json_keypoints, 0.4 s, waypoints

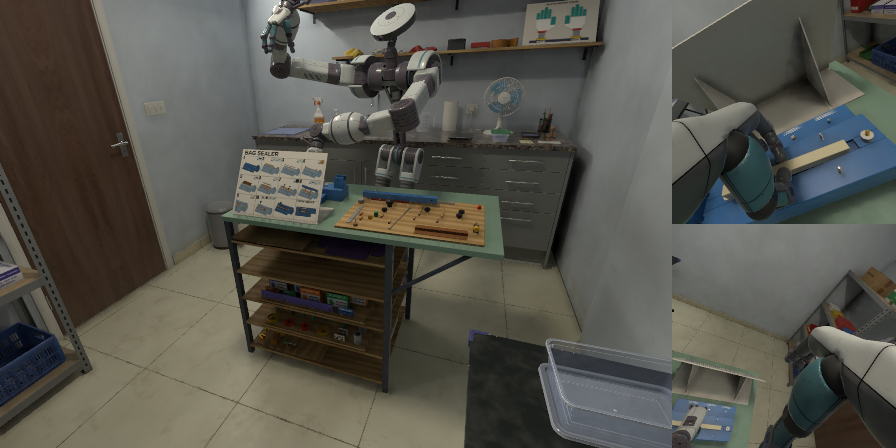R 649 -221 1495, 0 0 -100, 100 0 0, 119, tips 21 -14 152, 30 130 154, 6 130 155. L 659 -112 895, 3 -10 -99, -93 -37 1, 2, tips 25 -41 134, 28 -71 136, 9 -55 79. Base. Camera 1834 1043 1395, -70 -58 -41, -63 78 -4
{"right": {"points": [649.2, -220.9, 1615.1, 579.8, -220.9, 1495.0, 718.8, -220.7, 1495.1], "thumb": [21.3, -13.6, 151.9], "index": [30.0, 129.6, 153.6], "middle": [5.7, 130.3, 154.5]}, "left": {"points": [655.8, -99.7, 1014.4, 649.1, -115.7, 895.2, 669.5, -107.6, 895.0], "thumb": [25.2, -40.8, 134.3], "index": [28.0, -70.7, 136.2], "middle": [9.0, -55.5, 78.8]}, "base": [0.0, 0.0, 0.000]}

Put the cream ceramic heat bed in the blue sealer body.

{"right": {"points": [649.4, -220.9, 1614.6, 580.0, -220.8, 1494.6, 719.0, -220.6, 1494.7], "thumb": [21.2, -13.5, 151.9]}, "left": {"points": [658.7, -98.1, 1012.8, 652.3, -124.1, 895.4, 671.2, -117.1, 894.5], "thumb": [27.2, -50.2, 130.2], "index": [29.1, -62.2, 131.7], "middle": [8.9, -55.5, 78.7]}, "base": [0.0, 0.1, 0.000]}
